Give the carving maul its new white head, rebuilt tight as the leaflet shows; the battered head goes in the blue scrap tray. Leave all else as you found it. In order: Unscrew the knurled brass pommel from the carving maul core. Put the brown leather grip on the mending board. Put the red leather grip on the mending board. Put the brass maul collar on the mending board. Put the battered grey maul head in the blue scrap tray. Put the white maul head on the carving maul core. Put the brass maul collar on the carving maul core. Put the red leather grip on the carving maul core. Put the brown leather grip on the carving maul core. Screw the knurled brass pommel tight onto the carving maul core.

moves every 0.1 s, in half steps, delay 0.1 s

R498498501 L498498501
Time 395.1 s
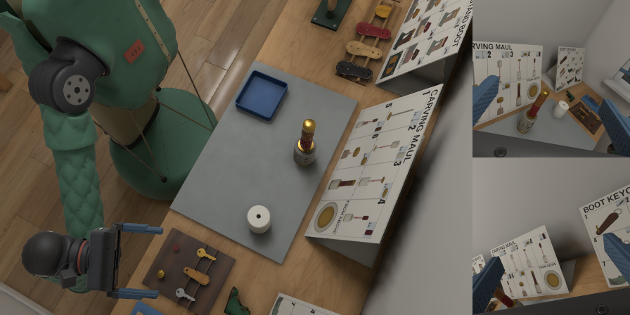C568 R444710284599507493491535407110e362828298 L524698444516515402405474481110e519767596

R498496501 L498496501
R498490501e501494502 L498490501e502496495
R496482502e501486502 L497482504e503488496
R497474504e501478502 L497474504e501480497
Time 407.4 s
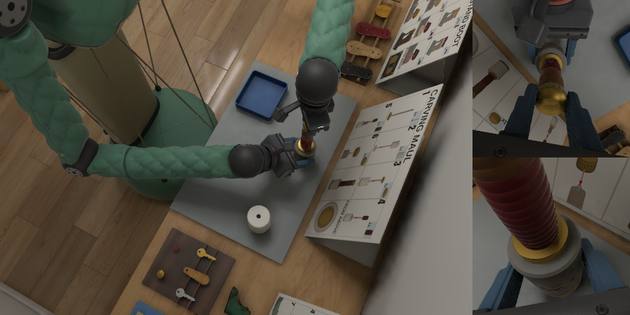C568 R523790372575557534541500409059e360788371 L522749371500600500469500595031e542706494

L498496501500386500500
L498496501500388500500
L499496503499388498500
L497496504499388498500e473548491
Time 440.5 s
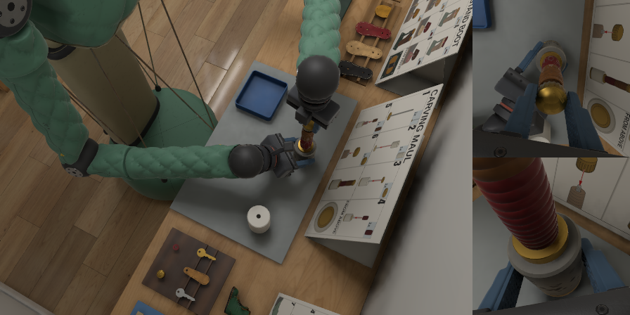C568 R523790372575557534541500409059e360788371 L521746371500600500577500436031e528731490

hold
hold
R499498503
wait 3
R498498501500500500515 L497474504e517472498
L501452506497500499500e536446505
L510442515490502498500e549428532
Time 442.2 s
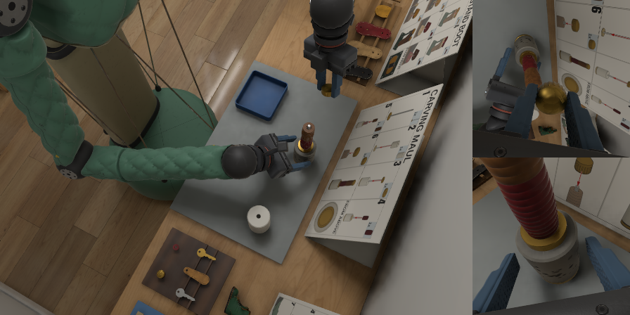C568 R518785370575557534541500409073e356787369 L533728385506593463568469433031e536720523

R488406495498500505494e539496476 L532464542465510493500
R499402498498500505500e555494471 L535464543465512493500
R502404499497500504496e559492466 L532466542468510494500
R501416502497500504500e556490473 L523472533475508495500
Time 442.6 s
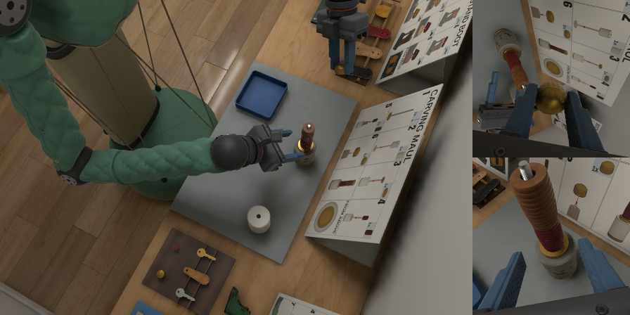C568 R515766368573560533541500409059e361786363 L540721394506580440560449439031e531721544

R498430501e551490477 L513480522482506495500
R497450499499500503500e539492483 L504488509
R497470499 L496494502497500499500
R499482498
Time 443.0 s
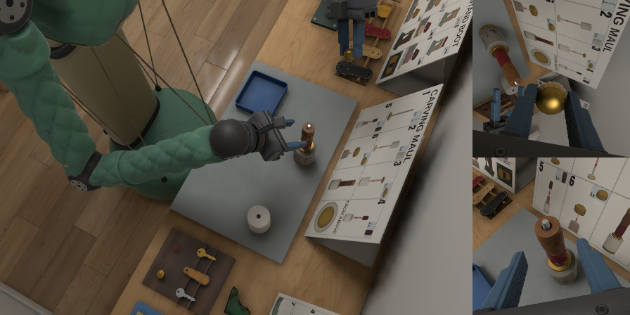C568 R515751368571562532541500409055e369784358 L544717399506571430556439444031e527722555

L497498499
hold
hold
hold
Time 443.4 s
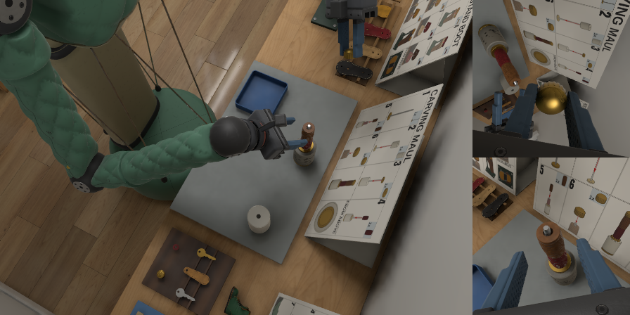C568 R515749368571563532541500409055e370784358 L544717399506571429556439444031e527722555

hold
R496498497 L494498496
R496498496 L493498495
hold
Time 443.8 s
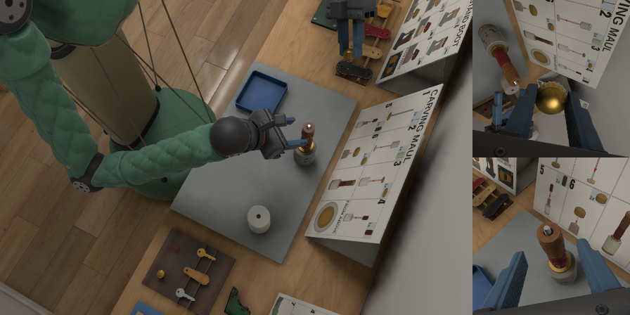C568 R515750368571563532541500409055e370784358 L544717399506571429556439444031e527722555

hold
hold
R510508506500500500497
R521520512500498500495
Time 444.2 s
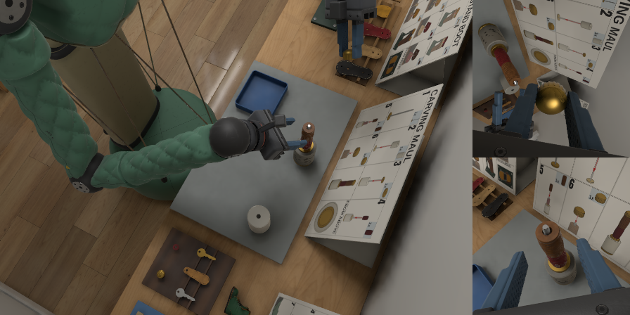C568 R515750368571563532541500409055e370784358 L544717399506571429556439444031e527722554

R527526514
R527524514
R522518509
R515512508
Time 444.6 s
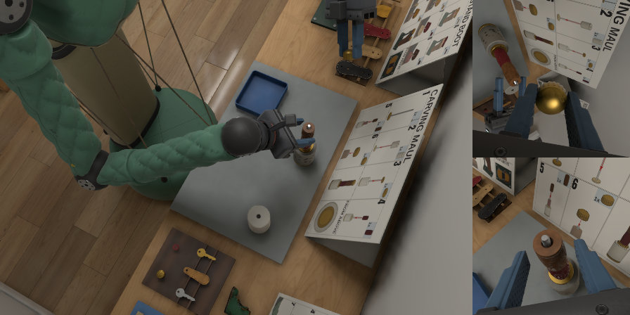C568 R521755371571563532542500409050e373784359 L544717399506571429556439444031e527722554

R506506504
R500500500502500499497
hold
R497498499500502500460
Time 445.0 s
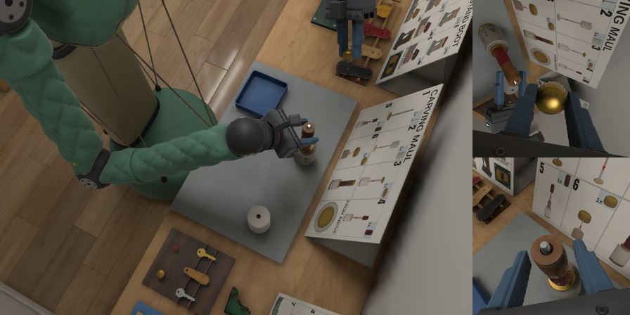C568 R523757372571562533542500409047e374784360 L544717399506571429556439444031e527722554

R497498499500502500460
R497498499500500500469
hold
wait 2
R497472499e522498500
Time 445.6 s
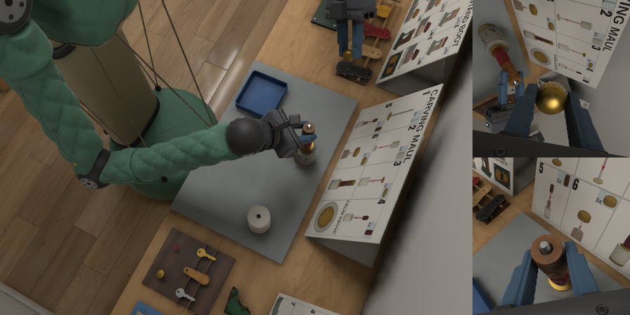C568 R523757372571563532541500409031e374784361 L544717399506571429556439444031e527722554

R497446499e537494493
R497426499e547490483
R497420499e552486479
R497418499e555484480 L497496499
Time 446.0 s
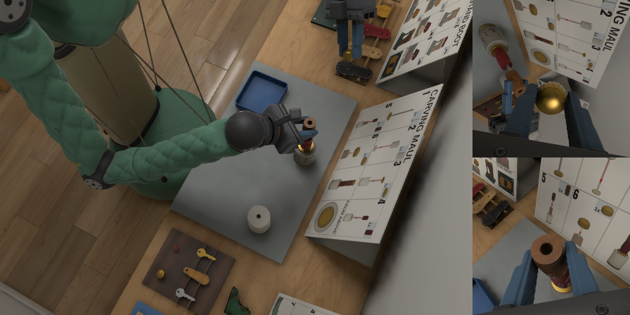C568 R523748371571563532541500409031e379783359 L544717399506571429556439444031e527722554

R496424504e552486483
R491456527500504500500
R489496550500508500500
R485538561500508500500
